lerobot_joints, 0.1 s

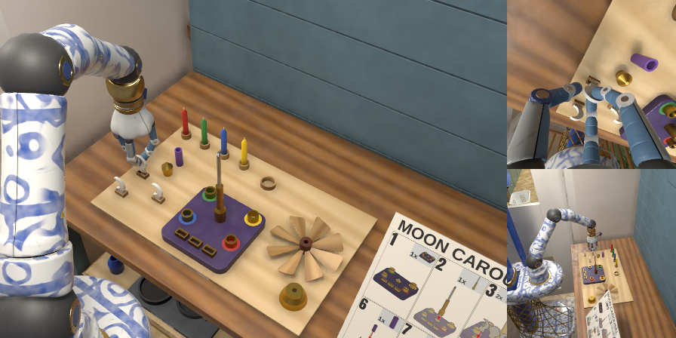R joints -37 35 -8 95 6 51 115, 484 250 72, 0 0 -100, 1 -100 0, 13, tips 0 -25 147, 8 5 146, -9 5 147. Torso joints 533. Camera -69 -437 921, 58 39 -72, 58 -81 3
{"j1.pos": -36.6, "j2.pos": 34.6, "j3.pos": -8.4, "j4.pos": 95.4, "j5.pos": 6.2, "j6.pos": 50.6, "j7.pos": 115.2, "grip.pos": 9, "thumb_x.pos": 0.0, "thumb_y.pos": -24.9, "thumb_z.pos": 146.8, "index_x.pos": 7.6, "index_y.pos": 4.6, "index_z.pos": 146.2, "middle_x.pos": -8.6, "middle_y.pos": 4.9, "middle_z.pos": 146.6, "t1.pos": 532.5}

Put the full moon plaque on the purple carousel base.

{"j1.pos": -37.0, "j2.pos": 28.9, "j3.pos": -9.4, "j4.pos": 99.7, "j5.pos": 5.0, "j6.pos": 49.6, "j7.pos": 115.1, "grip.pos": 11, "thumb_x.pos": 0.0, "thumb_y.pos": -24.5, "thumb_z.pos": 146.5, "index_x.pos": -11.1, "index_y.pos": 3.8, "index_z.pos": 136.0, "middle_x.pos": 10.3, "middle_y.pos": 3.1, "middle_z.pos": 136.3, "t1.pos": 532.6}
